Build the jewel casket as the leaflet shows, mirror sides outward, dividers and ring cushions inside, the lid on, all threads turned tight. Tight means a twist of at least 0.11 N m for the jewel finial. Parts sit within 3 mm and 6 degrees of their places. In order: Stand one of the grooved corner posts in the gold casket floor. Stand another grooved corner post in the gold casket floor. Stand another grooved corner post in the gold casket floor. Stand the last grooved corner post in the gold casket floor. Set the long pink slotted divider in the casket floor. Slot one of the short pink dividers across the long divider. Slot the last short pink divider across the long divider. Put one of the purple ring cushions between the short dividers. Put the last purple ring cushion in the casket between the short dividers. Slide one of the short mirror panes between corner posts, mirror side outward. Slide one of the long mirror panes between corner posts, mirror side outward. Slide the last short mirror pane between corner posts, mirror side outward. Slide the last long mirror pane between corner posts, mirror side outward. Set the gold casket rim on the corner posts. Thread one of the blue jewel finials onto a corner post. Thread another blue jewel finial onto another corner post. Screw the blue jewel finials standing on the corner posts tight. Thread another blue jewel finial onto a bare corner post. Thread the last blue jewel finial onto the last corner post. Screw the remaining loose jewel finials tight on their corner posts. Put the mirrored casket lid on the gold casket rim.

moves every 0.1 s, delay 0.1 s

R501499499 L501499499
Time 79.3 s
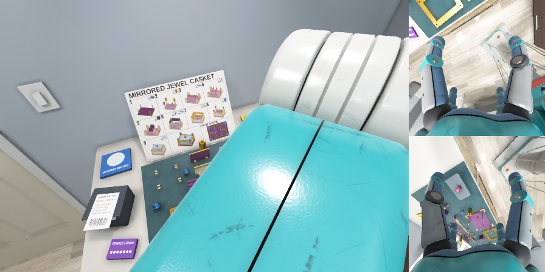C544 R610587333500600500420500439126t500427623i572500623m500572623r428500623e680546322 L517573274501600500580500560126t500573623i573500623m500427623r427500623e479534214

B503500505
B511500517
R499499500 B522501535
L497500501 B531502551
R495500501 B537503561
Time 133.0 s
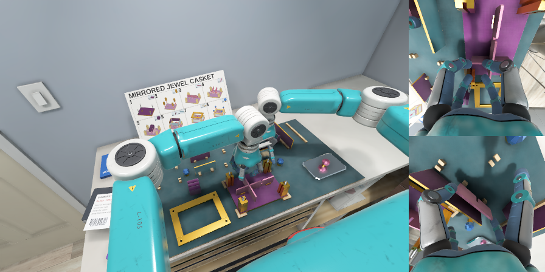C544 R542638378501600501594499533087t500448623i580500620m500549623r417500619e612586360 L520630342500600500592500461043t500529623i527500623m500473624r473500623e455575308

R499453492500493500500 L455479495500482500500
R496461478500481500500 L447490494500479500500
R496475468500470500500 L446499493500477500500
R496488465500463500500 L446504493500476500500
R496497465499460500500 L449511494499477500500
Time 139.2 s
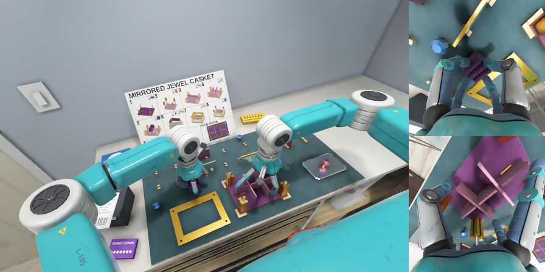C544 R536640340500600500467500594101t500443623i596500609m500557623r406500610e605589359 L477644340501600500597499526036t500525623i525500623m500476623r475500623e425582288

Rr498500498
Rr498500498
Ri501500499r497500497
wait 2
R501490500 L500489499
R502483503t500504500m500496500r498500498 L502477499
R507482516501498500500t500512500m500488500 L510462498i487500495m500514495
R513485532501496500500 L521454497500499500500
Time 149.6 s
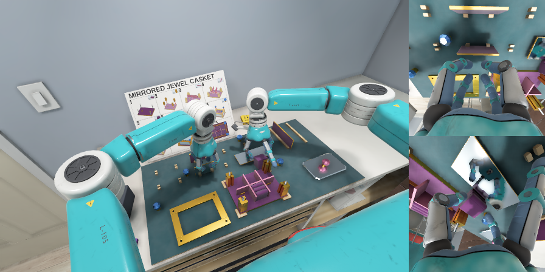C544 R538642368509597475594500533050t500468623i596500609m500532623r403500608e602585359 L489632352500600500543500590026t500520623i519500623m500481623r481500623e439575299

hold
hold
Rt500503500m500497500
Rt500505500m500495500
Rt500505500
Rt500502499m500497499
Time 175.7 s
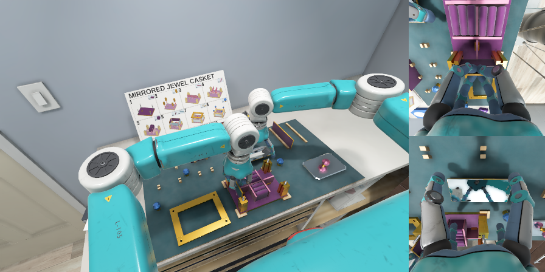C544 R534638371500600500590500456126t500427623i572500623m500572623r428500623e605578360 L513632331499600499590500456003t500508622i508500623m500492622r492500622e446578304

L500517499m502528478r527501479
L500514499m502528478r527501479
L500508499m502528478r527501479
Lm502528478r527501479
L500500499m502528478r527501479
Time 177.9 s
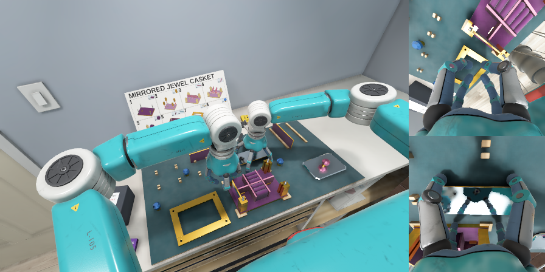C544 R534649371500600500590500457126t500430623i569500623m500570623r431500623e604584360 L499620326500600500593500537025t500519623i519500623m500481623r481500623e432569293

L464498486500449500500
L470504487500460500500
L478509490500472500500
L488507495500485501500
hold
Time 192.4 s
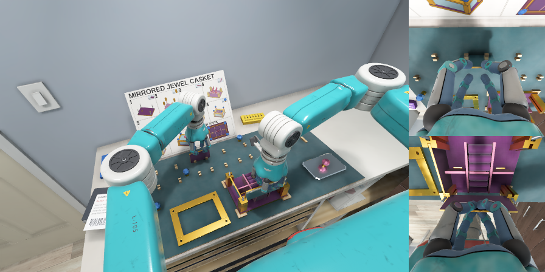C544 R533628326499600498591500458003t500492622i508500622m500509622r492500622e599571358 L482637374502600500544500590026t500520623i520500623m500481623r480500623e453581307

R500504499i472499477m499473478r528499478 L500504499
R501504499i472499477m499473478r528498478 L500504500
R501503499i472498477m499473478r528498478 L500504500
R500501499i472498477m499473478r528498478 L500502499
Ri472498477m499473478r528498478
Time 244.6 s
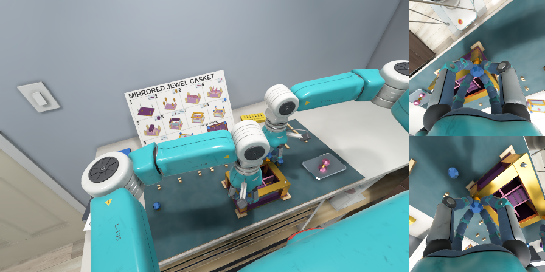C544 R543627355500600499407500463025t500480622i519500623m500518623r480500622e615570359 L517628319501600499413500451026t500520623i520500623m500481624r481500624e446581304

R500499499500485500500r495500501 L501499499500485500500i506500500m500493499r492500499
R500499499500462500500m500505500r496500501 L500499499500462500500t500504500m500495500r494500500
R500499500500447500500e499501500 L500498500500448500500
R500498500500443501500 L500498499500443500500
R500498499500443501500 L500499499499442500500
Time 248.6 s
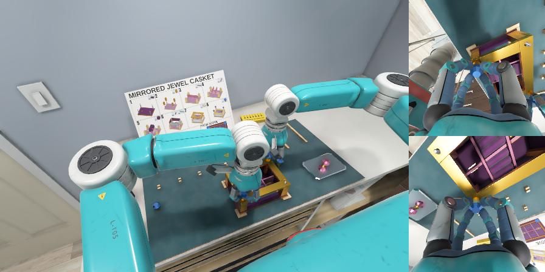C544 R543627356500600499468501595019t500482623i516500622m500514623r483500623e615578360 L517628319501600499456502590020t500517622i517500622m500484623r484500623e445573303

R500498498500558500500t500513494i481500490m500478488r521500489 L500498500501558499500
R499498498500557500500t500514493i480500489m500476486r523500487 L501498500501557499500i479500488
R499498498500557500500i480500488 L501498500501558500500m500523487e499501500
R499498498500558500500 L501498500501558500500
R499498498500558500500 L501498500501557499500
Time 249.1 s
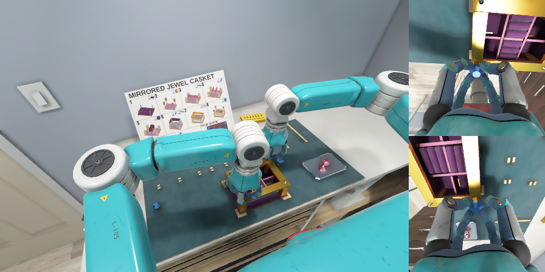C544 R543627356501600500567500574019t500482623i516500622m500514623r483500623e615576360 L516628319501600499558501582019t500517622i517500622m500484623r485500623e445575303

R498498498500557500500 L501498500500557499500
R498498499500557500500 L501498500500558499500
R498498498500557500500 L501498500501558499500
R498498498501558500500 L501498500501558499500
R498498499501558500500 L501498500500558499500
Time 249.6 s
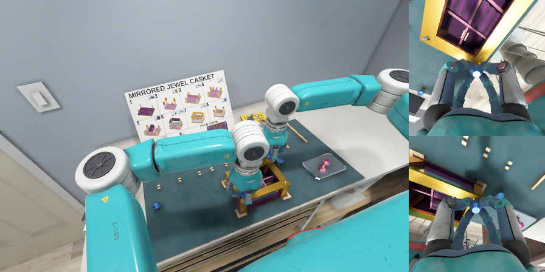C544 R543627356501600499597499477019t500482623i516500622m500515623r483500623e615575360 L516628319501600499599499489019t500517622i517500622m500484623r484500623e445578303

R498498499501557501500e498492499 L502498500500557499500
R498498500501557501500m501476485 L502498500501557499500
R498498500500558500500 L502498500501558499500
R498498500500558500500 L502499499500558500500
R498498500501557500500i480500489m501476485 L502498500500558500500
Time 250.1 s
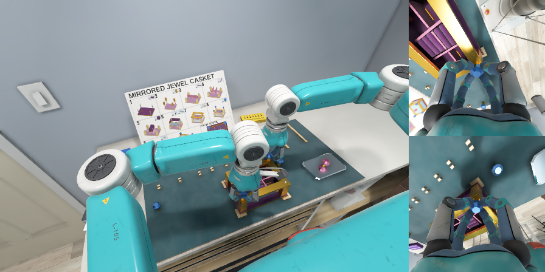C544 R543627355501600499527499404019t500482623i516500622m500514623r484500623e615573359 L516628319501600499539499408019t500517622i517500622m500484623r484500623e445579304

R499497501501557500500m501476485 L502498499500558499500
R499497501500558500500m501476485 L501498499500558499500
R500498501500558500500t500510495i485500492m501482490r517500491 L501498499500558499500t500490495i485500493m500516492r516500492
R500498501501558500500t500503499i495500498m500494498r505500498 L501499499500557500500t500497499i495500498m500505498r505500498
R500498500501553499500t500499500i501500500m500501500r499500500 L501499499500552500500t500501500i501500500m500499500r499500500
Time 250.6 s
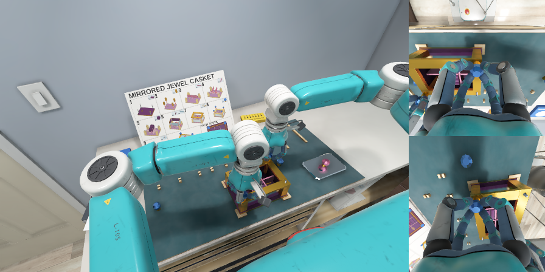C544 R543627355500600499429500430019t500482623i516500623m500515623r484500623e615571359 L516628319501600499438500421020t500517623i517500623m500484623r484500623e446581304

R500498501500532500500t500498500i502500500m500502500r498500500 L501498499500532500500t500502500i502500500m500498500r498500500
R500498501500511500500t500497500i503500500m500503500r497500500 Lt500503500i503500500m500497500r497500500
R501498500t500496500i504500500m500505500r495500500 Lt500504500i504500500m500495500r495500500
R501498499500494500500t500495500i507500500m500510499r493500500 L500499499500495500500t500506500i506500500m500492500r492500500
R500499499500474500500m500508499 L500499499500474500500m500494500
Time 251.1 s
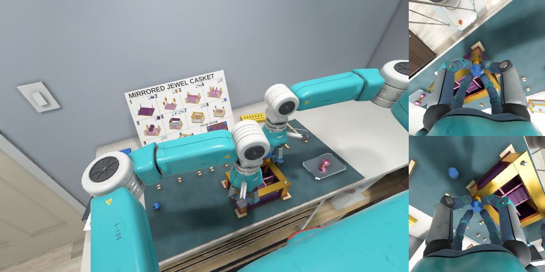C544 R543627356500600500408500462029t500477623i521500623m500519624r479500623e615570359 L517628319501600499413500450029t500522623i521500623m500480623r480500623e446581304

R500499499500454500500i504500500 L500499499500453500500i503500500r496500500
R500499499500444501500m500502500 L500498499500444501500
R500498499500442501500 L500498499500443501500m500499500
R501498499500442500500e500501500 L501499500500443500500e500498500
R501499499500443500500 L500499499500443500500
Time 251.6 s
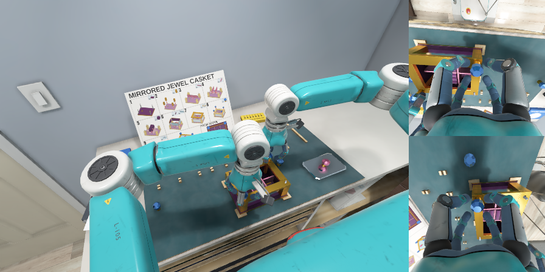C544 R543627356500600499472499404038t500474623i526500623m500526623r475500623e614572359 L517628319501600499484499401038t500526623i525500623m500475623r475500623e446580304

R500499499500443501500 L500499499500442500500
R500498499500442501500 L501498499500442500500
R500498499501442500500 L500498499500442500500
R500498499501443500500 L500499499500443501500
R501499499500443500500 L500499499499443501500
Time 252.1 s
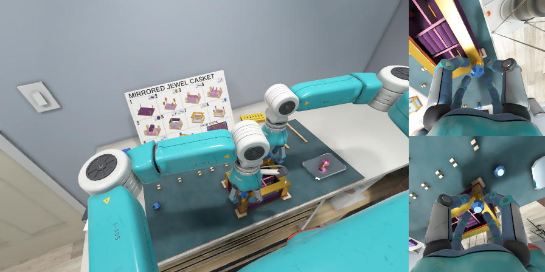C544 R543627356501600500577499436038t500474623i526500623m500526623r475500623e614574360 L516628319501600499585499447038t500526623i525500623m500474623r475500623e445578304

R501499499499442501500 L501498499500442500500
R500499499500442501500 L500498500500442500500
R500498499500443501500 L500499500500443500500
R500498499500442500500 L500499499500442500500e499494499
R500499500500442500500 L500499499500442501500
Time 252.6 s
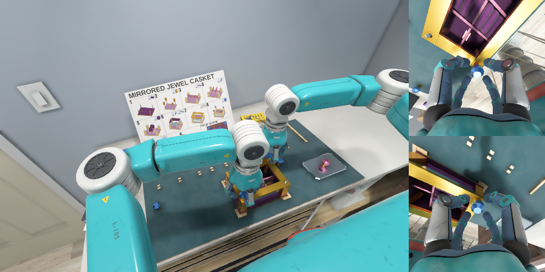C544 R543627356500600499596500527038t500474623i526500623m500526623r475500623e614576360 L517628319501600499592499539038t500526623i525500623m500474623r475500623e445576303

R500499499500443500500 L500498499500443501500
R501499499500443501500e501500500 L501498499500443500500
R501499499500442501500 L501499499500443500500
R500498499500442500500 L500499499499442500500
R500498499500443500500 L500498499499442500500
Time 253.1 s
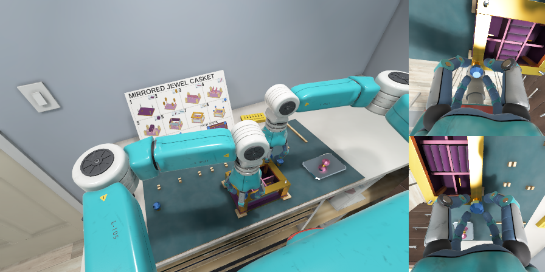C544 R543627355500600500523500597038t500474623i526500623m500526623r475500623e614577360 L517628319501600499511501599038t500526623i525500623m500474623r475500623e445574303

R500499499500443501500t500505500i495500500m500495500r505500500 L500499499500442501500t500495500i496500500m500505500r506500500
R501499499500442501500 L501499499500443501500e502492500
R501498500500442500500t500505500i495500500m500495500r505500500 L501499499500443500500t500495500i496500500m500506500
R500498499500443500500t500505500i495500500m500495500r505500500 L500498500500442500500t500495500i495500500m500506500r506500500
R500499499500448500500t500505500i495500500m500495500r505500500 L500499499500448500500t500495500m500506500r506500500
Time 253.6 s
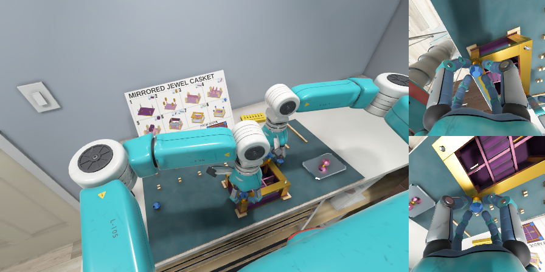C544 R543627356501600499426501567028t500480623i521500623m500521623r479500623e614579360 L517628319501600499418502557028t500520623i522500623m500479623r480500623e445571303

R500499499500468500500t500505500i495500500m500495500r505500500 L500498499500468500500t500495500i495500500m500506500r506500500
Rt500499500i494500500m500495500r506500500 Lt500497500i495500500m500501499r506500499
Ri499500500m500494500r501500500 Lt500497498i495500498m500506497r506500497
Rt500506497i493500497m500494497r508500496 Lt500491495i487500493m500516492r515500492
R500499499500505500500t500513494i484500491m500485491r516500491 L501499499500505500500t500485492i479500488m500524487r522500487
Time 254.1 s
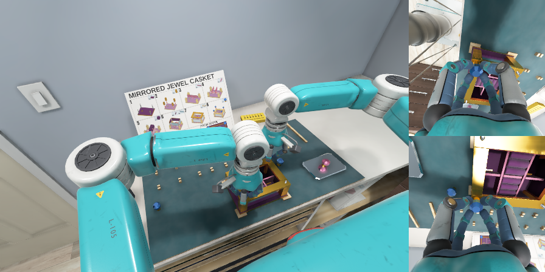C544 R543627356501600499406501534023t500480624i517500624m500516624r482500624e614579360 L517628319501600499402502522022t500517623i518500624m500482624r484500624e445570303

R501499499500526500500t500518491i477500486m500478486r524500486 L500499499500526500500t500485492i478500487m500524486r524500486
R500498499501546500500i477500486 L500498499500547500500t500485492r523500486
R500498499501556500500t500514493i481500489m500482489r520500489 L500498499500556500500
R500498499500557500500t500512494i483500491m500484491r518500491 L500498499501557500500
R500498499500557500500t500514493i481500489m500482489r520500489 L500498499501557500500
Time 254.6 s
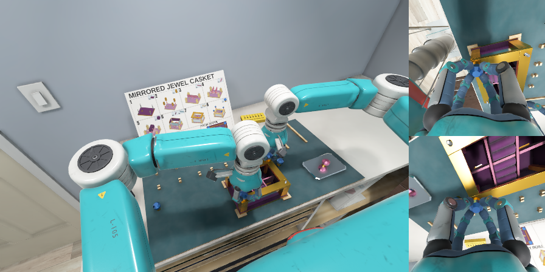C544 R543627356501600500448500586019t500483623i516500623m500515623r483500623e614579360 L517628319501600498438502578019t500516623i517500623m500483623r485500623e445572303

R500498499500558500500t500516492i479500488m500480488r522500487e501494500 L500498499501558500500
R500498499500558500500t500514493i481500490m500482490r520500489 L500498500500558500500
R500498499500558500500t500516492i479501488m500480488r522501487 L500498500500558500500e499502500
R500498499500558500500i478501487m500479487r523501486 L500498500501557499500
R500498498500557500500i478501487 L500498500501557499500
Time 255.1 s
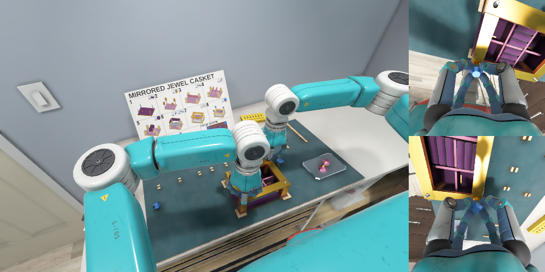C544 R543627356500600499550500586019t500483623i516500623m500515623r483500623e615576360 L517628319501600499539501592019t500516623i517500623m500483623r485500623e445575303

R500498498500557499500i478501487 L500498500500558500500
R499498499500558499500i478501487r523501487 L501498500501558500500
R499498499501558500500 L501498500501557499500
R499498499501557500500 L501498500500558499500
R499498499500557500500i478501487r523501487 L501498500500558499500
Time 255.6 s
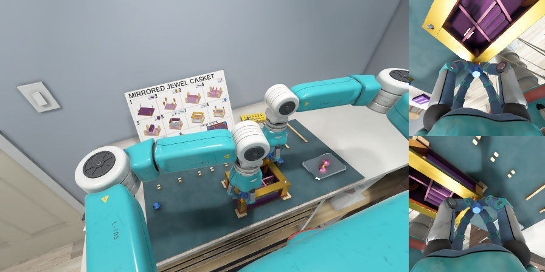C544 R543627356500600500600500498019t500483623i516500623m500516623r483500623e615575360 L516628319501600499599499511019t500516623i517500622m500483623r485500623e445577303

R499498499500558500500i478501487r523501487 L501498500501558499500
R499498499500558500500i478502487r523502487 L501498500501558499500
R499498499500558500500i478502487r522502487 L502498500501558499500
R499498499500558500500t500516491i478502487r522502487 L502498500500557499500
R499498499500557500500i478502487r522502487 L502498500500557499500
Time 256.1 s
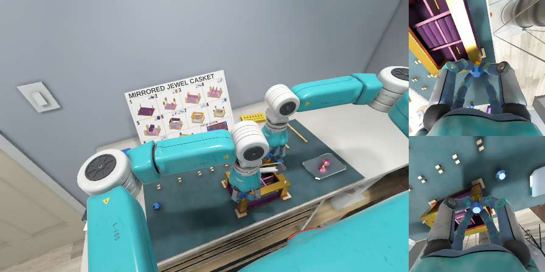C544 R543627355500600500547499411019t500483623i516500623m500516623r484500623e615574359 L516628319501600499558499418019t500516623i517500622m500484623r485500623e445579304

R499498500500557500500i478502487r522502487 L502498500501558499500
R499497500500558499500i478502487r522502487e498492499 L502498500501558499500
R500497500500558499500i478502487m500479488r522502487 L502498500500558500500
R500498500500557500500t500512494i484502492m500485492r516502492 L502498500500558500500t500489495i485500493m500517492r517500491
R500498500501557500500t500504499i495501498m500495498r505501498 L502499499500558499500t500497499i495500498m500505498r505500498
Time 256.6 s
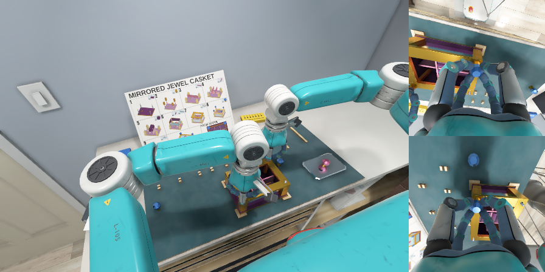C544 R543627355501600499445500416019t500483623i516500623m500516623r483500623e615571359 L516628319501600499456499410019t500516623i517500622m500484623r485500623e446581304

R500498499501553500500t500499500i501500500m500501500r499500500 L502499499500552499500t500501500i501500500m500499500r499500500
R500498500500532500500t500498500i502500500m500502500r498500500 L501498499500532499500t500502500i502500500m500498500r498500500
R500498500500511500500t500497499i503500499m500503499r497500499 Lt500503500i503500500m500497500r497500500
Rt500496499i504500499m500505499r495500499 Lt500504499i504500499m500495499r495500499
R500499499500495500500t500493500i507500499m500507500r493500500 L501499499500495500500t500507500i507500500m500493500r492500500
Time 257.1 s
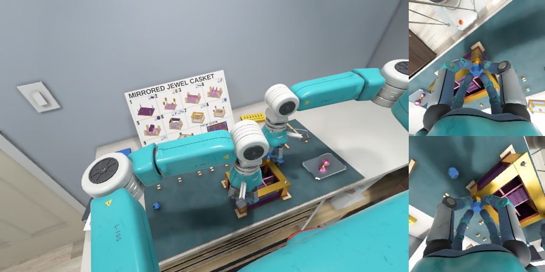C544 R543627356500600500407500462025t500480623i520500623m500518623r481500623e614570359 L516628319502600498413501451026t500520623i520500623m500481623r482500624e445582304

R501499499500475500500t500495500i506500500 L501499499500475501500t500505500i505500500m500494500r493500500
R501499499500455500500 L500499499500455501500
R501499499500446500500 L500499499500446501500t500501500
R500499499500445500500 L500499499500445500500
R500498499500445500500m500501500 L501499500500445500500
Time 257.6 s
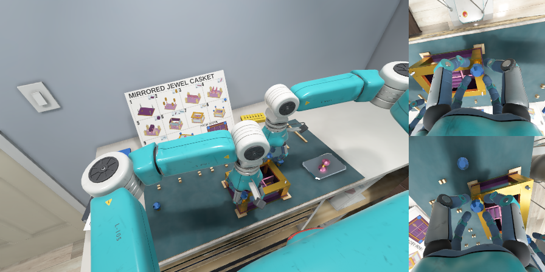C544 R543627356501600500449500414037t500474623i526500623m500525623r475500623e614572359 L517628319501600499461499408038t500525623i526500623m500474623r474500623e446581304

R500498499500444500500 L500499499500445500500
R501499499500444501500 L500498499500444501500
R501499499500445501500 L500498499500444501500
R500499500500445500500 L501499499500445500500
R500499499500445500500 L500499499500445500500e498496499
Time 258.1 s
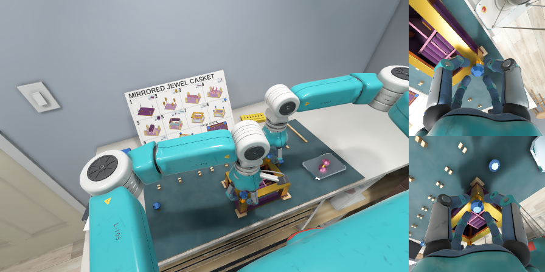C544 R543627356500600500548500412038t500474623i526500623m500526623r475500623e614574360 L517628319501600499559499419038t500525623i526500623m500474623r474500623e446579304

R500499499500445500500e499500500 L500499499500445500500
R501498499500444501500 L501498499500444500500
R500498499500444501500 L500499499500444500500
R501499499500445500500 L500499500500445500500
R500499499500445500500 L500499500500445500500
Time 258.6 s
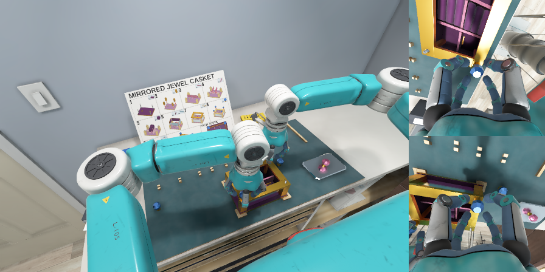C544 R543627356500600500600500496038t500474623i526500623m500526623r475500623e615576360 L517628319501600499600499508038t500525623i526500623m500474623r474500623e445577303

R500499499500444500500 L500498499499444501500
R500499499500444501500 L500499499499444501500
R500498500500445501500 L501499499500445500500e499493499
R501498500500445500500 L501499499500445500500
R500499499500445500500t500504500i496500500m500496500r505500500 L500498499500445501500t500495500i496500500m500505500r506500500
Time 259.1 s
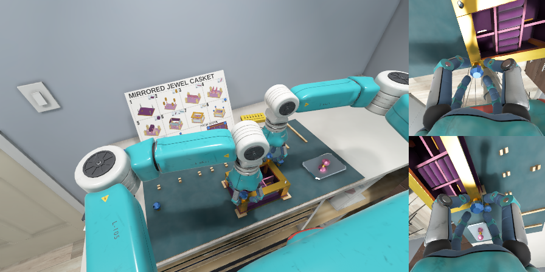C544 R543627356500600500556500583038t500474623i526500623m500526623r475500623e614577360 L517628319501600499544500590038t500525623i526500623m500474623r474500623e445575303

R500499499500445500500 L500499499500445501500
R500499499500444501500t500504500i496500500m500496500r505500500 L501499499500444500500t500495500i496500500m500505500r506500500
R500499499500444501500t500504500i496500500m500496500r505500500 L501499499500444500500t500495500i495500500m500506500r506500500
R501499499500450500500t500504500i496500500m500496500r505500500 L500498499500450500500t500495500m500505500r506500500
R501498499500470500500t500504500i496500500m500496500r505500500 L500498500500470500500t500495500i495500500m500506500r506500500
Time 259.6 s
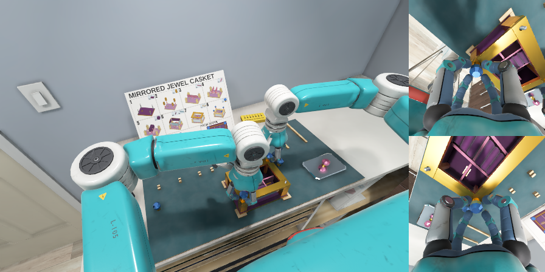C544 R543628356500600500451501587027t500480623i520500623m500520623r481500623e614579360 L517628319501600499440501580024t500518623i520500623m500481624r482500624e445572303

R500498499500489500500t500504500i496500500m500495500r506500500 L500499500500489500500t500495500i495500500m500501499r506500499
Rt500499500i496500500m500495500r500500499 L500499499t500498499i498500499m500504498r504500498
Ri495500500m500498500r500500499 L500499499t500493496i490500495m500513494r512500494
R500499499500506500500t500505498i495500498m500495497r509500496 L500499499500506500500t500487492i481500489m500521489r520500488
R500499499500527500500t500511495i488500493m500487493r517500492 L500499499500527500500t500484491i478500487m500525486r524500485
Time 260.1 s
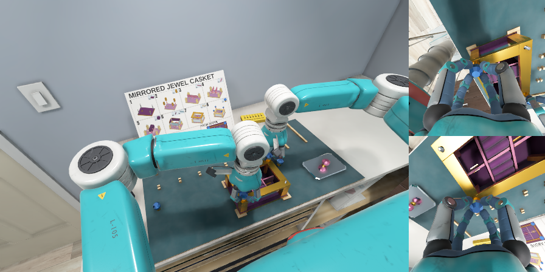C544 R543627356500600500443501582023t500480623i517500624m500517624r481500624e614579360 L517628319501600499433502575021t500516623i518500623m500482623r484500624e445572303

R501499499500547500500t500513494i485500491m500484491r520500490 L500498499500547500500
R500498499500556500500t500511495i485500492e501495500 L500498499500556500500i479500488r523500486
R500498499500558499500r519500491 L500498499501558500500
R500498499500559499500t500512494i484500491m500483491r521500489 L500498499501559500500
R500498499501559500500t500514494i481500490m500481490r523500488 L500498499500559500500
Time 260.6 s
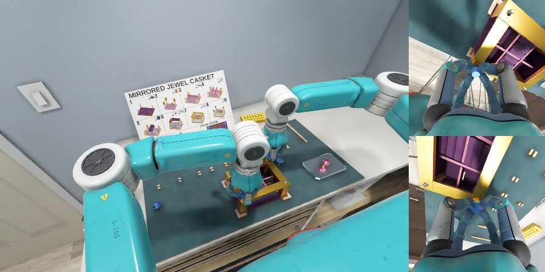C544 R543628356501600499529501596020t500483623i516500622m500516622r483500623e614577360 L517628319501600499517501599019t500515623i518500622m500483623r485500623e445575303

R500498499501558500500t500515492i480500488m500479488r525500486 L500498499500558499500
R500498499500558500500 L500498500501558499500
R500498499500558500500t500515492 L500498500501558499500
R500498499500559500500 L500498500501559500500
R499498499500559500500 L500498500501559500500
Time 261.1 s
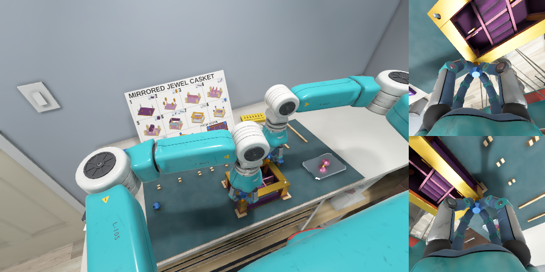C544 R543628356500600499598500519019t500483622i516500622m500516622r483500623e615576360 L517628319501600499595499532019t500515623i517500622m500483623r485500623e445578304

R499498499500558500500 L500498501500558500500
R499498499501558499500e499492500 L501498501500558499500
R499498499500558499500 L501498501501558499500e500501500
R499498499500559500500 L501498501501559499500
R499498499500559500500 L501498501501559499500
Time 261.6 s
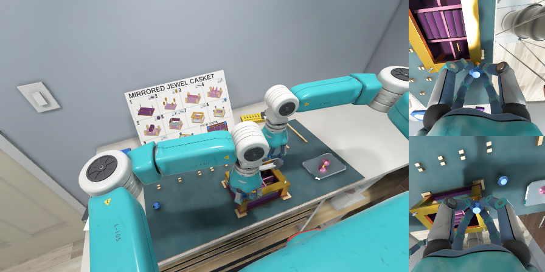C544 R543628356501600499563499422019t500483623i516500622m500516622r484500623e615573359 L516628319501600499573499431019t500515623i517500622m500483623r485500623e445579304

R500498499500558500500 L502499500500558499500
R499498499500558500500 L502498500500558499500
R500498499501559499500i479501488m501479488r525501485 L502498500500559499500
R500498499500553499500i480501488m501479488r525501485 L502498500501554499500
R500498500500532500500i480501489m501479488r525501485 L502498500501533500500
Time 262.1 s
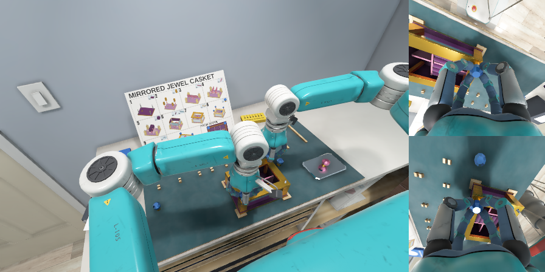C544 R543628355501600500462500408019t500483622i516500622m500516622r484500623e615571359 L516628319501600499474499403019t500515623i517500622m500483623r485500623e445581304

R500498500500512500500i480501489m501479488r525501485 L503498500500512500500
Ri480501489m501479488r525501485
Ri480502488m501479488r525502485
Ri480502488m501479488r525502485 L501499499500500500500
Ri480502489m502479488r525502485
Ri480502489m502479488r525502485
Ri480502489m502479488r525502485
Ri480502489m502479488r525502485 L500499499500500500500
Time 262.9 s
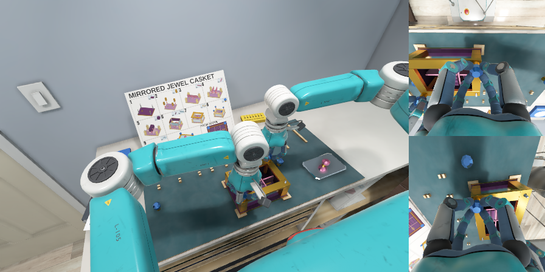C544 R543628355501600499446500416019t500483622i516500622m500516622r484500623e614571359 L516628319501600499457499410019t500515623i517500622m500483623r485500623e445581304

Ri480502489m502479488r525502485
Ri480502489m502479488r525502485
Ri480502489m502479488r525502485
Rt500514493i482502490m502481490r523502487 Lt500486492i481499490m500521488r520499488
Rt500506497i491501496m501491496r511501495 Lt500494497i491500496m500510496r510500496
Rt500499500i501500500m500501500r499500500 Lt500501500i501500500m500499500r499500500
Rt500498500i502500500m500502500r498500500 Lt500502500i502500500m500498500r498500500
Rt500497500i502500500m500503500r497500500 Lt500503500i503500500m500497500r497500500
Rt500496500i503500500m500503500r496500500 Lt500503500i503500500m500497500r497500500
Rt500494500i506500500m500507500r492500500 Lt500507500i507500500m500493500r492500500
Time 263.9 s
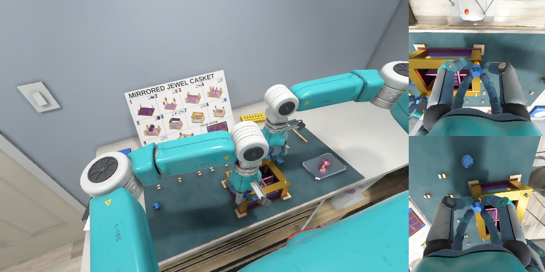C544 R543627356501600500445500416026t500480623i520500623m500519623r481500623e614571359 L516628319501600499457499410026t500519623i521500623m500480623r482500623e445581304

Ri506500500m500506500 Li506500500m500494500
Lt500505500i503500501m500496500
Rr498500500
hold
Rt500499500
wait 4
R500498499
R500492499500498500500
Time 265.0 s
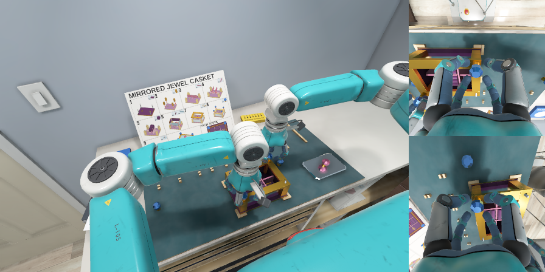C544 R543628356501600499445500416038t500474623i526500623m500525623r474500623e614571359 L516628319501600498457499410038t500526623i525500624m500475623r475500623e445581304

R501484499500495500500t500499500i501500500m500502500r499500500
R507480503500484501500 L501492499
R514480508500470501500m500501500 L501483500501498499500t500501500i501500500m500499500r499500500
R521487511500459500500 L492477500501489499500
R524496512500452500500 L478476500500478500500
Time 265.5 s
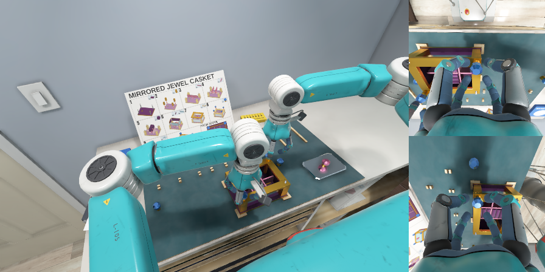C544 R547620358500600500475500403040t500473623i526500623m500527623r473500623e620568358 L516624319501600499460500409039t500526623i526500624m500474623r474500623e444578303

R523506512500448500500 L463481500500467500500
R521513511500448500500 L454488500500457500500
R516523508500450500500 L451495500500452500500
R511533504500454501500 L454498500500451500500
R506535502500468501500 L457500500500451500500
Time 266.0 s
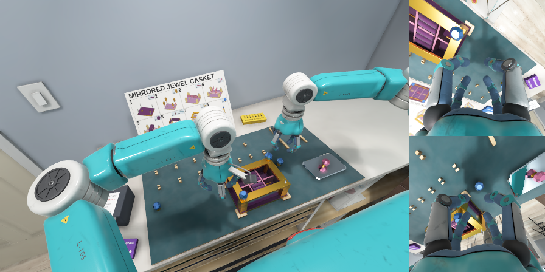C544 R557628363501600499562499422040t500473623i527500623m500527623r473500623e630576358 L494618320502600500530500405040t500527623i526500624m500474623r474500623e426574289

R503531500 L459501500500451500500
R500519499500497500500 L460502500500451500500
L460503500500451501500e482495472
R500500499 L460505499500451501500e484494472
L460507500500451500500
